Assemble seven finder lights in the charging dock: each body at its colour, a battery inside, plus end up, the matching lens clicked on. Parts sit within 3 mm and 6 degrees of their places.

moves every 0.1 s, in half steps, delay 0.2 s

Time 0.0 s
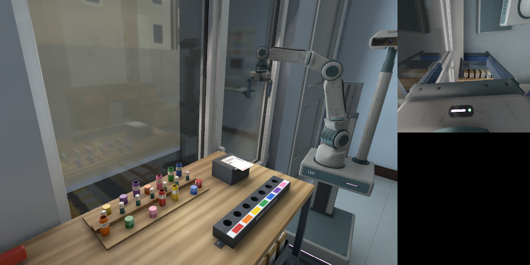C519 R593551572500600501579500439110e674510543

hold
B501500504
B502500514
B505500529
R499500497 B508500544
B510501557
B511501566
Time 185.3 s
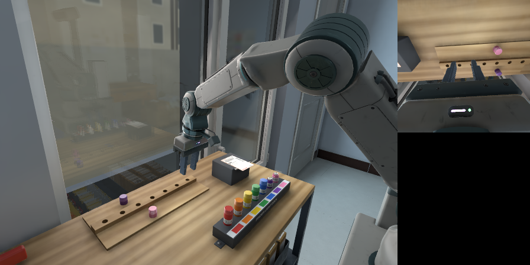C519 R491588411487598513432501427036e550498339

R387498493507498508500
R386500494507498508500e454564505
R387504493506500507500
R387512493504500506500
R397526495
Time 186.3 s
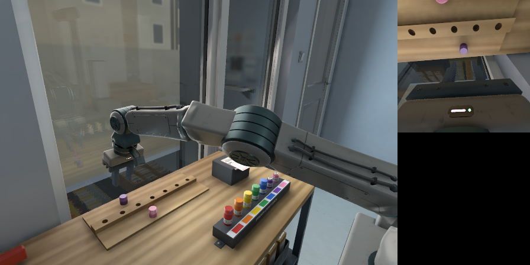C519 R443602407479596520432501427036e530534348

R500520500
R501508498
hold
hold
hold
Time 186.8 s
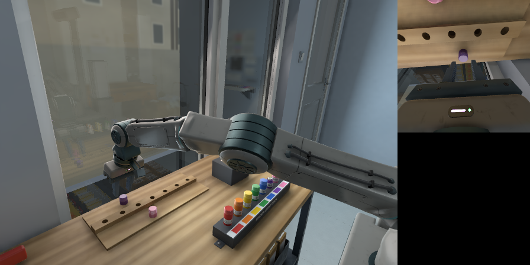C519 R443606407479596520432501427036e529536348

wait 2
R502508501
R502518501
R500528500
R500530500
R500526500
R500518500
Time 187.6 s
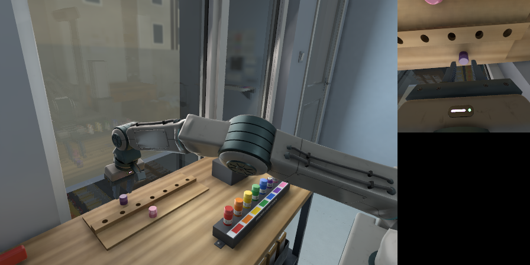C519 R443611407479596520432501427036e528538348

R500510500
R500506500
hold
R500500500500500500479
hold
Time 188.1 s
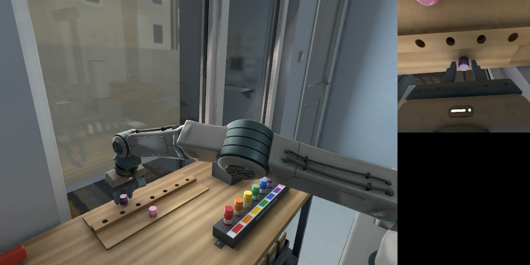C519 R443614407479596520432501427036e528540348

hold
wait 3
R503482499
R509460500
R531438503
R556428508e523422469
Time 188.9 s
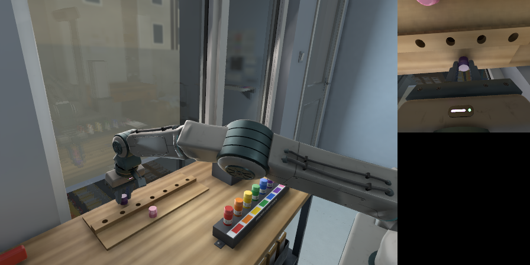C519 R444611407479595521432501427025e529537348

R579430510
R594444512
R602458513
R605466515
R607472516
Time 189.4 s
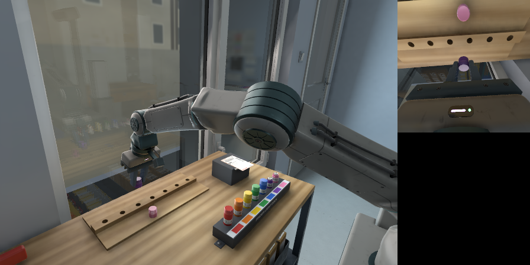C519 R461596410478595520432500426025e538514340

R608478514
R608484514
R608488514
R609494517e552450502
R610496515e550454505
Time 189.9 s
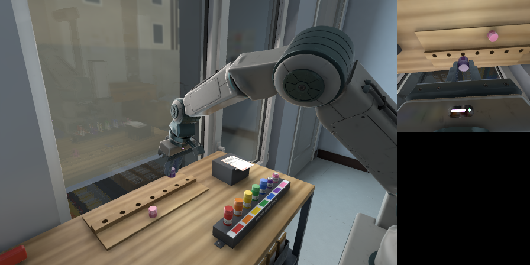C519 R489590414478595521432500426025e553496339

R608498514e553458509
R610498515
R610500515
R610500515
R607500516
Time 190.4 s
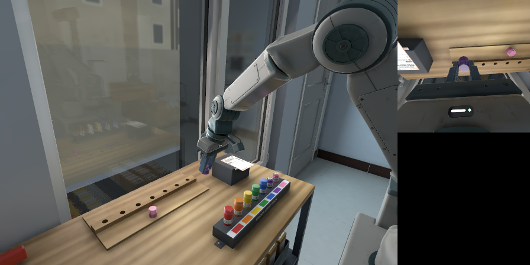C519 R517589418478595521432500427025e567484341

R607500516
R608500514
R610500515
R610500515
R607504516
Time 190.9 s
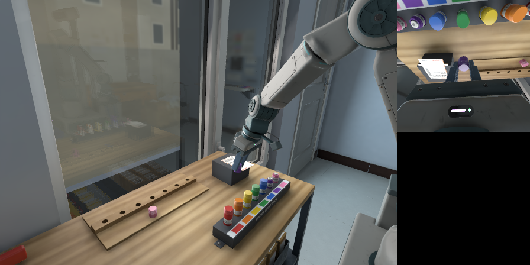C519 R548589423478595521432500427025e583477346

R597516513
R581526510
R548530506
R520528505
R504518502
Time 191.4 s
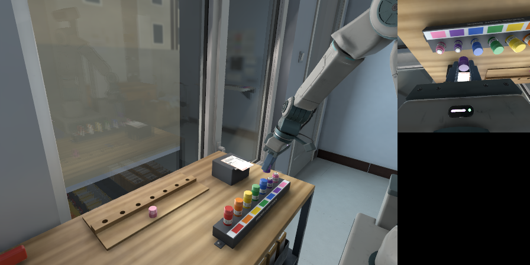C519 R570592426478596520432500427025e591475352

R500508500
hold
hold
hold
hold
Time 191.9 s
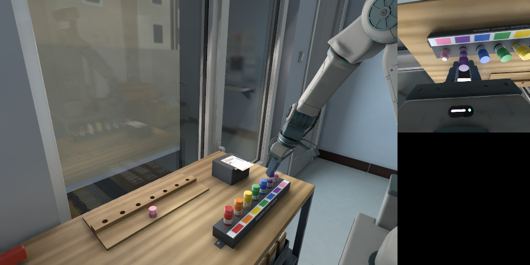C519 R571596427479596520432500427025e590476354

hold
R500504500
R500510500
R500516500
R502520501
R500520500
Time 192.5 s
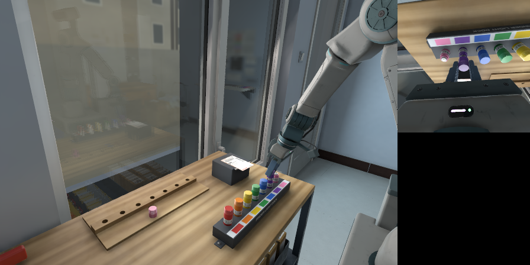C519 R571598427479596520432500427025e589477355

R500518500
R500516500
R500514500
R501514498
R500516500
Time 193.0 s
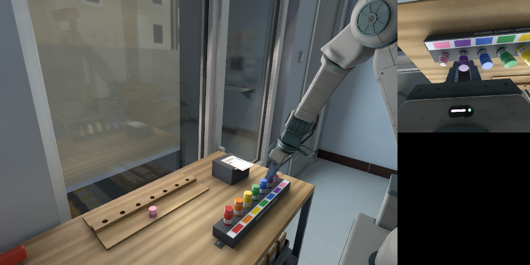C519 R571601427478595521432500427025e588478358

hold
hold
R500508500
R501500498
hold
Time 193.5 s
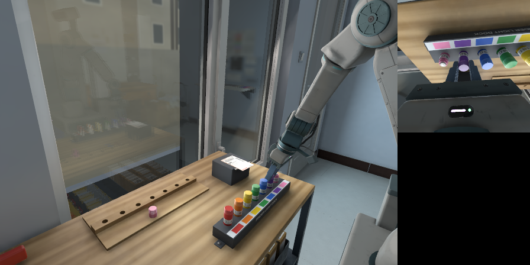C519 R571601427478595520432500427025e588478358

R500500500
R500500500
hold
R500500500500500500511
hold
hold
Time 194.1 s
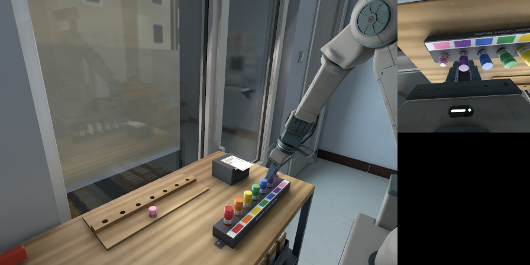C519 R571601427479596520432500427025e588478357

hold
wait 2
R500482500
R498462499
R493440497
R481434494
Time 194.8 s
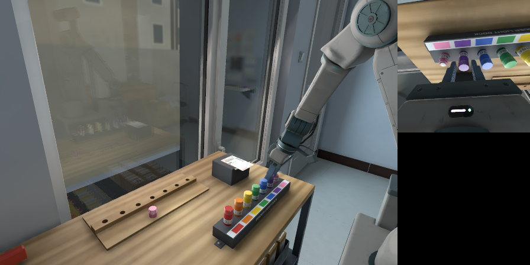C519 R571598427479596520432500427036e590477355

R452444485498500499500
R423460476e485496460
R404478470497500497500
R397492466496500494500
R399500467494500493500
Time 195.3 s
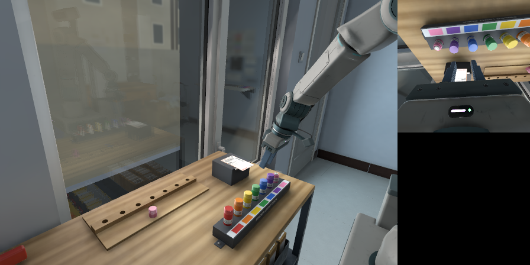C519 R557585422480596519432500427036e590474344

R397502466492500494500
R399500465491500491500
R399500465491500491500
R398502464493500492500
R399502467491500491500
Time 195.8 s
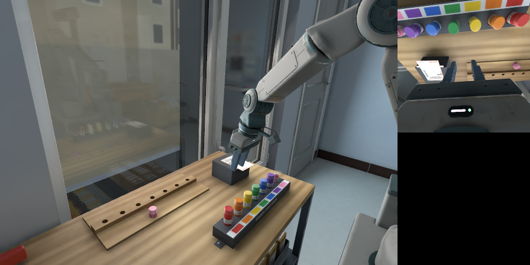C519 R530585413487598513432501427036e573481339

R399504465491500491500
R399506467491500491500
R399512465493498492500
R400516468492498494500
R400522468494500495500e436562500
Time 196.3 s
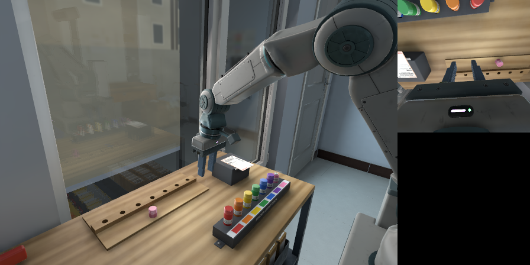C519 R507586404495600506432501427036e556492336

R402528469494500495500
R403538467495500496500
R411548473
R425558477498500499500
R442564482
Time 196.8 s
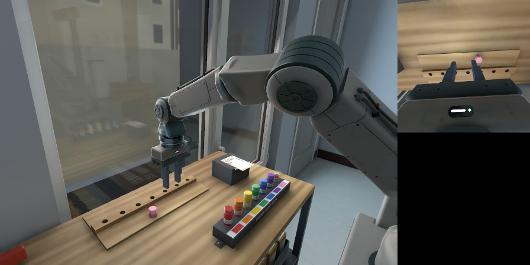C519 R479595395500600501432501427036e541509337

R468552492
R488534497
R498516499
hold
hold
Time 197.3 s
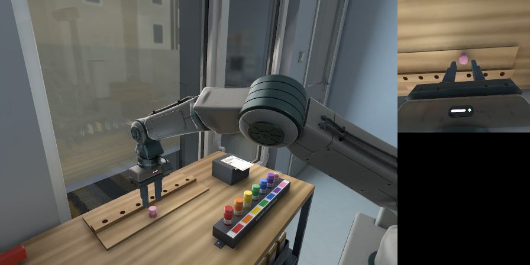C519 R471607392501600500432501427036e535519339

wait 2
R500500500
R500502500
R500508500
R500516500
R502524501
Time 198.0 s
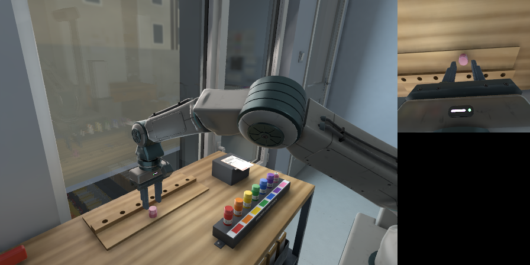C519 R471607392500600500432501427036e535519339

R500528500
R500526500
R500518500
R502510501
hold
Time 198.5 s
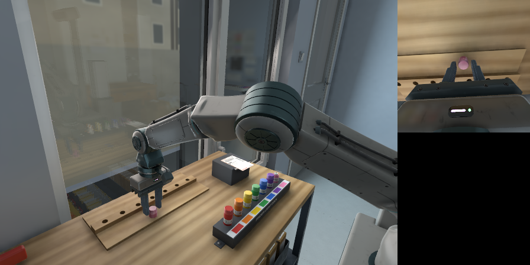C519 R471614392501600500432501427036e534522340

R500502500
hold
R500500500500500500479
hold
hold
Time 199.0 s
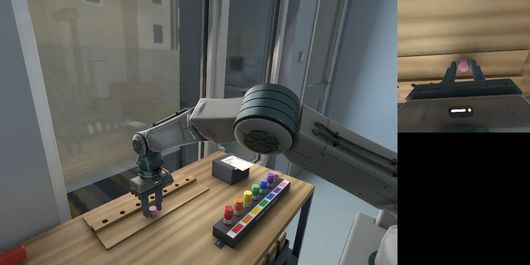C519 R471614392501600500432501427025e534522340

hold
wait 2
R502480501
R508460501
R528438511
R553430520e533444491
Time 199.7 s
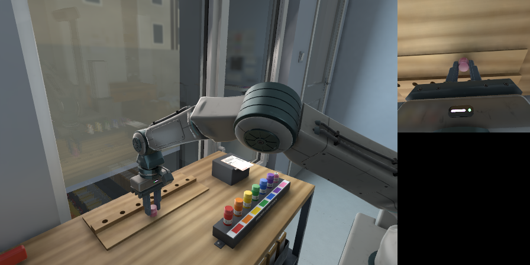C519 R472609393500600501432501427025e535520339

R575432528
R589444532
R595458537
R597466538
R599474538
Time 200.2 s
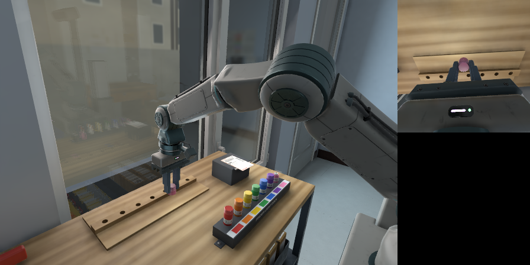C519 R491595400500600501432500427025e546503339

R600478537
R603484540
R603488540e538468513
R603492540
R601496539
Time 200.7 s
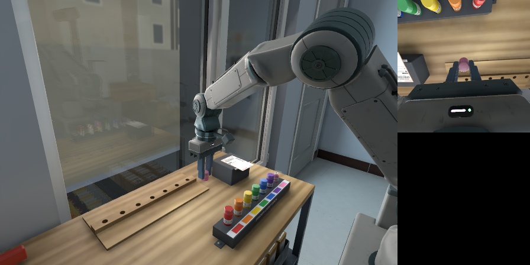C519 R517590410500600500432500426025e557492342

R601498539
R603500538
R603500538
R603498540
R601498539
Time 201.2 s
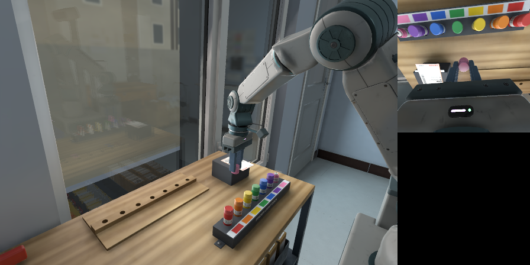C519 R543589421500600500432500427025e567486349

R601500539
R603502538
R601504539
R592514535
R576524530e505510537
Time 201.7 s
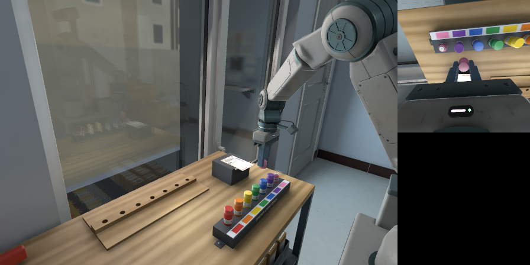C519 R570589432500600500432500427025e576483357

R546530519
R518528508
R503518499
R498508499
hold
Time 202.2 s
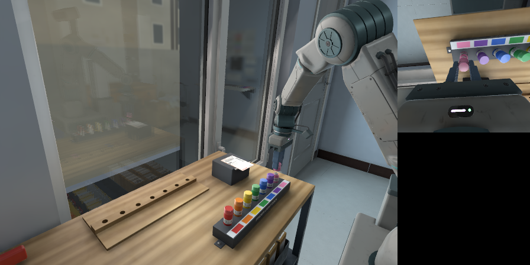C519 R581596436501600500432500427025e576486364

hold
hold
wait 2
R500504500
R502510501
R502516501
